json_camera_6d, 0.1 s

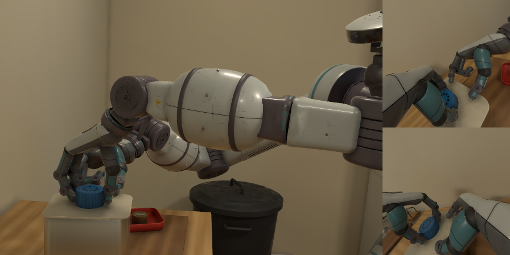R -219 138 1077, 2 66 -75, -100 -6 -8, 46, tips 25 13 153, 23 103 155, 9 54 91. L -218 140 1009, -6 98 19, 94 12 -33, 49, tips 31 -20 153, 29 -91 155, 5 -88 154. Camera 528, 6 -98 -19
{"right": {"position": [-0.219, 0.138, 1.077], "rotation": [0.095, -0.745, -0.660, -0.995, -0.060, -0.076], "gripper": 0.046, "thumb": [0.025, 0.013, 0.153], "index": [0.023, 0.103, 0.155], "middle": [0.009, 0.054, 0.091]}, "left": {"position": [-0.218, 0.140, 1.009], "rotation": [0.347, -0.154, 0.925, 0.936, 0.124, -0.330], "gripper": 0.049, "thumb": [0.031, -0.020, 0.153], "index": [0.029, -0.091, 0.155], "middle": [0.005, -0.088, 0.154]}}

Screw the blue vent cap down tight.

{"right": {"position": [-0.219, 0.141, 1.077], "rotation": [0.093, -0.742, -0.664, -0.996, -0.058, -0.075], "gripper": 0.048, "thumb": [0.021, 0.012, 0.153], "index": [0.022, 0.105, 0.155], "middle": [0.009, 0.054, 0.091]}, "left": {"position": [-0.218, 0.140, 1.010], "rotation": [0.412, -0.144, 0.900, 0.909, 0.134, -0.395], "gripper": 0.033, "thumb": [0.019, -0.049, 0.147], "index": [0.030, -0.069, 0.150], "middle": [0.006, -0.080, 0.151]}}
